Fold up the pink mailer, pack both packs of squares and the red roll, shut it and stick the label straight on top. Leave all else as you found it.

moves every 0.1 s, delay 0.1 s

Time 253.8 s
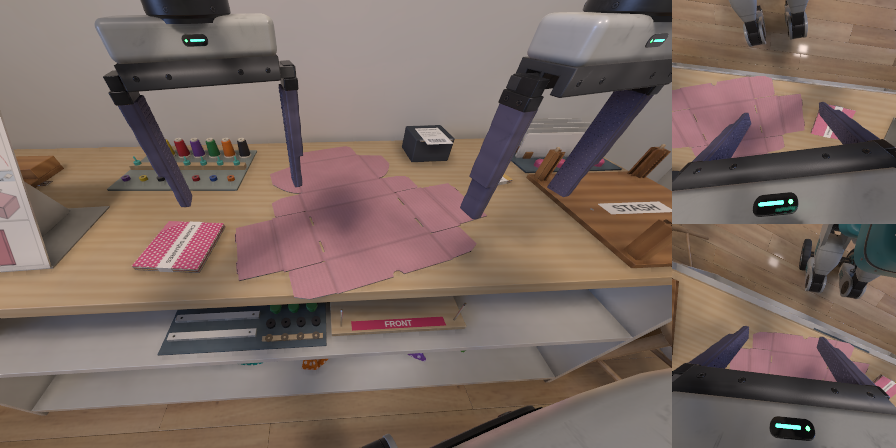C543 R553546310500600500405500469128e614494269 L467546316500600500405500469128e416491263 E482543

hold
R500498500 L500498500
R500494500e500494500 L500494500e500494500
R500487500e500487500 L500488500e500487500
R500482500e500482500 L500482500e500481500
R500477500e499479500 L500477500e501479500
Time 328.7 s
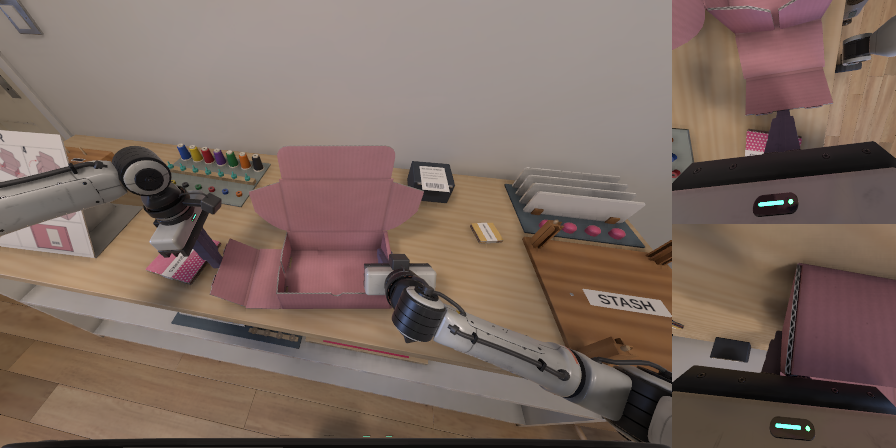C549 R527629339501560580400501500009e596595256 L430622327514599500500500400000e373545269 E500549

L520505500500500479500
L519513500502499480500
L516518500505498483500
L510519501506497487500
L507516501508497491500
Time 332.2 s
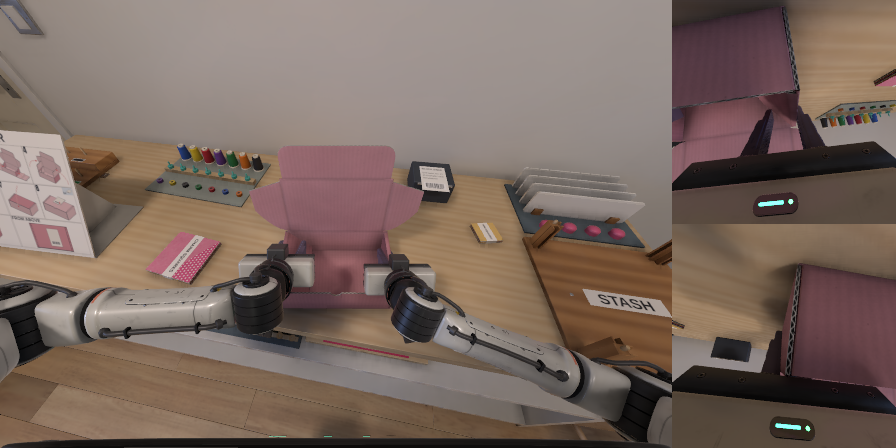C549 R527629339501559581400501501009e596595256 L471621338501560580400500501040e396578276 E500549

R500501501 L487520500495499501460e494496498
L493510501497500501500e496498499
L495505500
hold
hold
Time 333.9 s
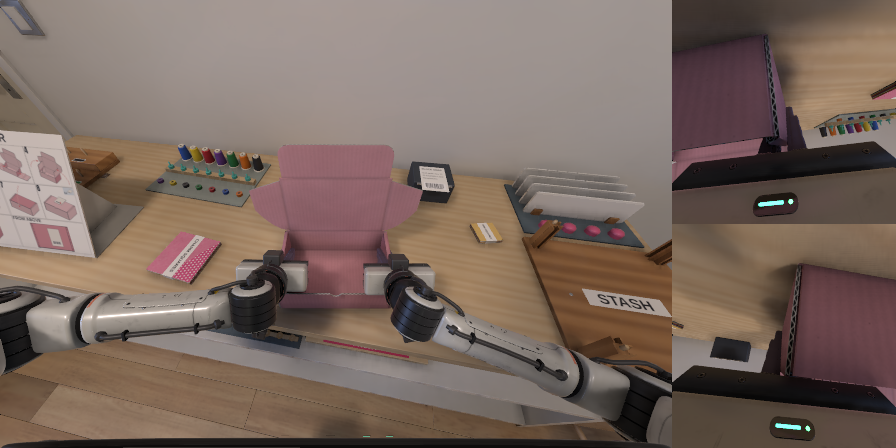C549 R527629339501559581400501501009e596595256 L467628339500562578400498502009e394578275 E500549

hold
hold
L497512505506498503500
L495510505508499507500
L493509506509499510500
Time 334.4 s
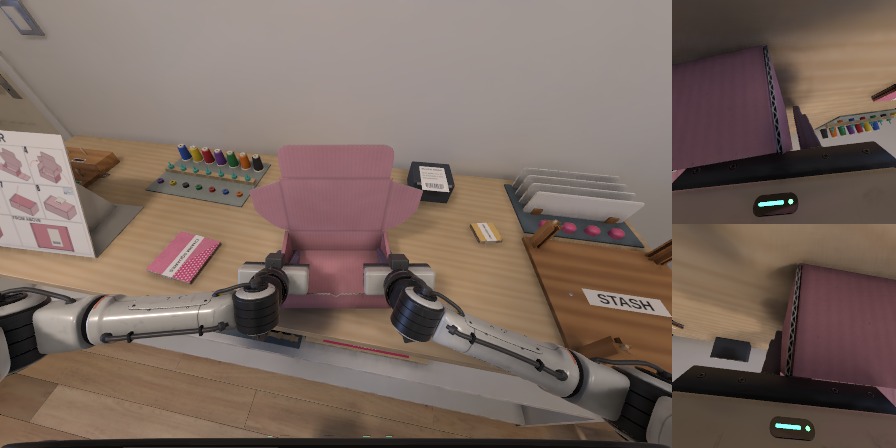C549 R527629339501559581400501501009e596595256 L467631339498563577400494502034e395578275 E500549

L494509505508498508500
L496510505
hold
hold
R500501501500500500525
hold
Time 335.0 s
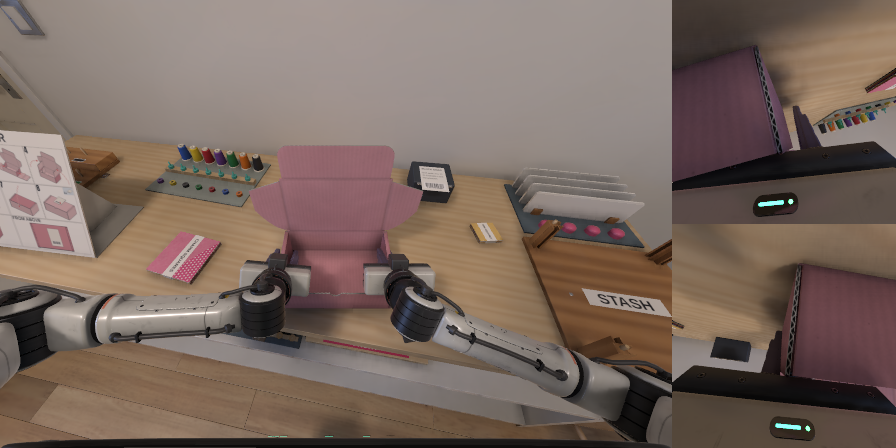C549 R527629339501559581400501501009e596595256 L466630339493561579401486503034e396579276 E500549

hold
hold
hold
hold
R499498502 L499505504506498498500
R499494503 L501494504505498493500e496499497
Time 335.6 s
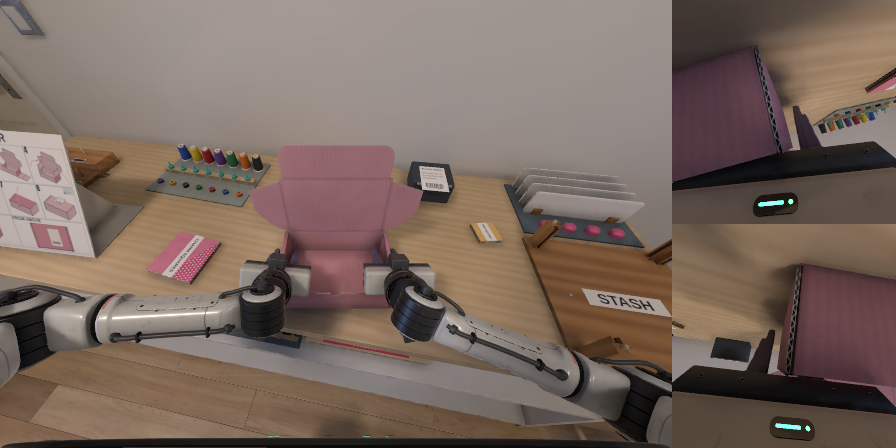C549 R527628339501559580400501501034e596595256 L466630339494561579401486503034e396579276 E500549

R498482500496500501506 L501479500500497491506e492491501
R499467490487500501500 L502462491491497493500e493482508
R500457482481500500500 L501454482483499496500e496477513
R501455479478500500500 L500453479480500497500e499474516
R505458480478500500500e482481537 L497456480480499498500e501474517
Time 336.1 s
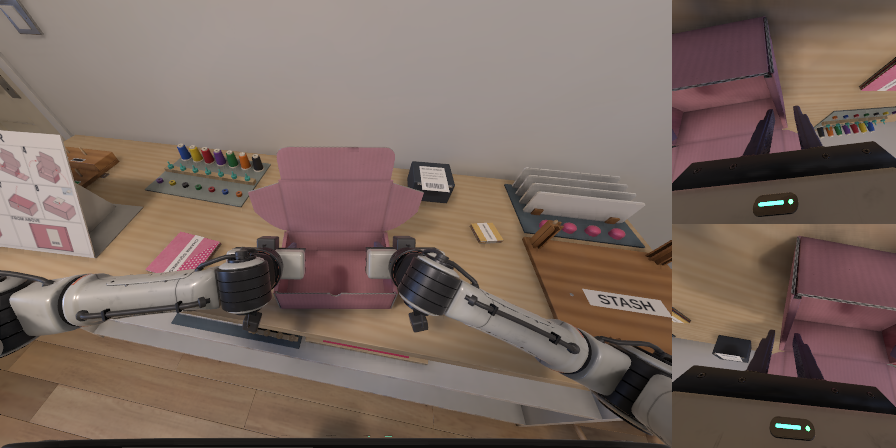C549 R527616335500572570400500501039e594592264 L466616335498573569400497500040e393572278 E500549

R508460482479499499500e493468539 L493458483480500499500e501474515
R511461484479499499500e511444542 L490460484480500499500e497466514
R515459484478500499500e523426538 L486458483479500500500e493453513
R517460484479501500500e522429526 L486458484479500500500e493450510
R511474490487502500500e513458512 L492473490487500500500e496468505
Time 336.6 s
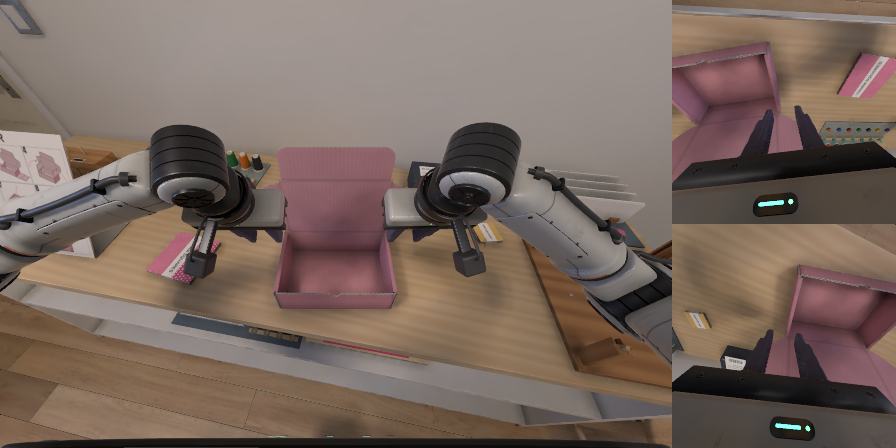C549 R532593325500593537400501499040e595568284 L462594325500593537400500500040e392554286 E500549

R504491497495501500500
L500500500499500500500
hold
L500500500
R503501500500503500500 L497502501
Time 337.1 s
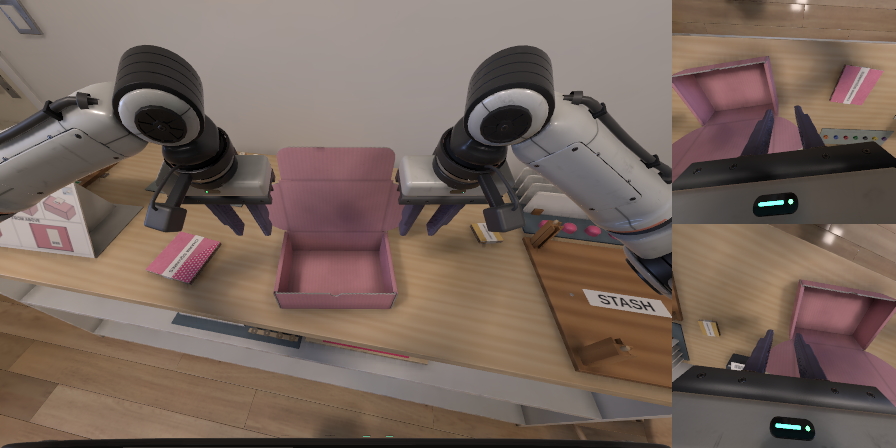C549 R534587322500597526400500500040e598557287 L460587323500597526400500500040e391545287 E500549

R514505503500512501500e513492494 L486509508500502500500e486494490
R527508505499521501540e523484489 L474516516499505500540e477494482
R538510505499529500540e528479485 L463520520499506500540e473501476
R544512505499534500540e528477483 L457524521499507500540e474506473
R546513505499535501538e527477481 L452525520499507500540e476505472
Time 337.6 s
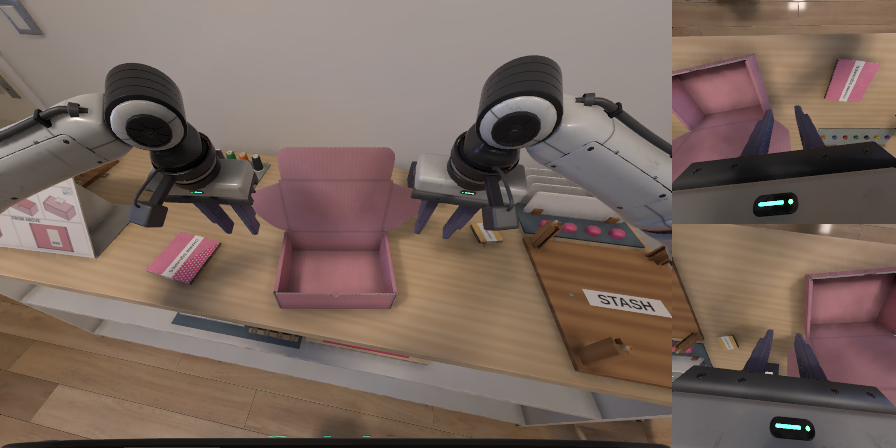C549 R545590324507597524404500529048e606552283 L449593328501597525400500506040e383544280 E500549

R546513506499535501500e522481482 L450525517499507501540
R546512509499535501500e517489484 L449525514499507501540
R545512512499534501500 L448524512499507500540
R546512515499532501500 L446524509499507500536
R546511518500531500500 L447524507500507500500
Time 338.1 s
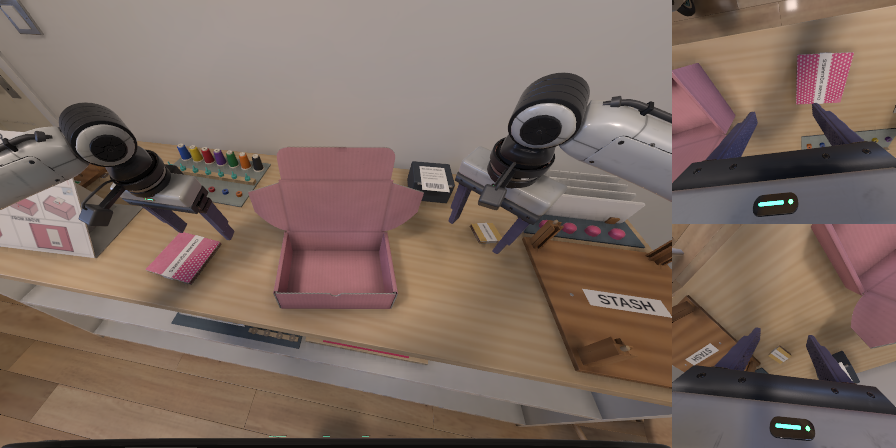C549 R570597328518597513442499582086e616544274 L422606337504598521402500520114e371546266 E500549

R546510524500529500500 L452521503500506501500
R545509530500525500500 L461517501499504501500
R541507538500519500500 L479509500500502500500
R535505544500513500500 L494503500500501500500
R525502545501506500500e476495526
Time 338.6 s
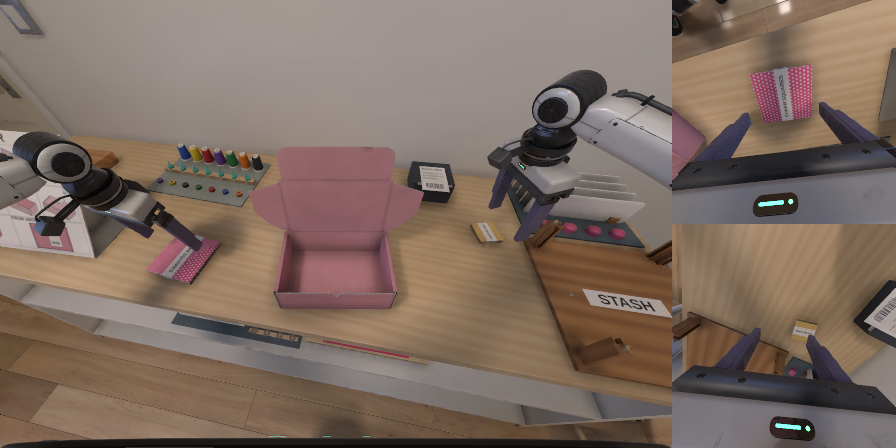C549 R597602345520598501492501600086e613545278 L400616339507598520404500529128e366547256 E500549

R516500540e476492524
R506499523501499499500
R501499508
hold
hold
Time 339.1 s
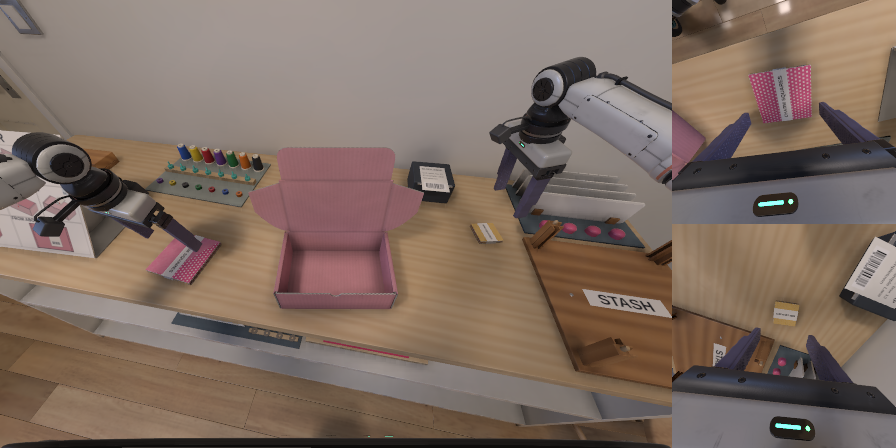C549 R603603358520598500496501600086e606543285 L400616339506598520404500529128e367547257 E500549

R498500501 L499500500
hold
L497512501500500498500
R500500499 L495530504499500495500
L495536504498500494500
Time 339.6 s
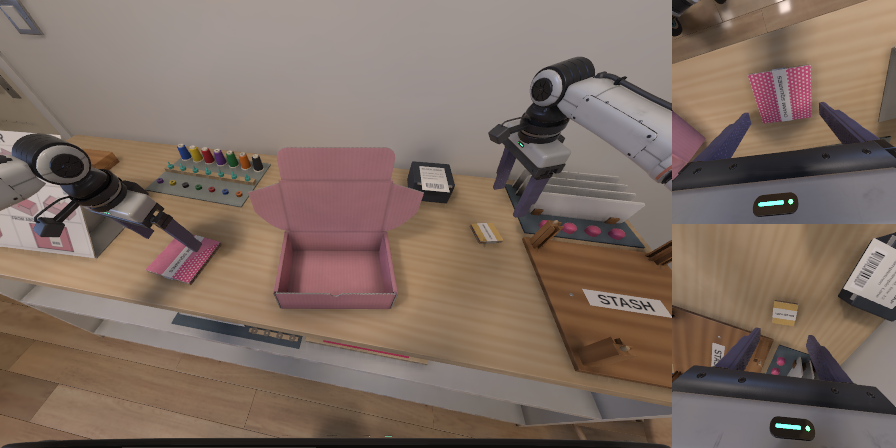C549 R602602358521598501495500600086e605543285 L399618339507598520404501529128e366547256 E500549

R500500500 L498529502
R500500501 L502517500
R500500500 L507506498
L508502498501500502500
L505504498502500506500
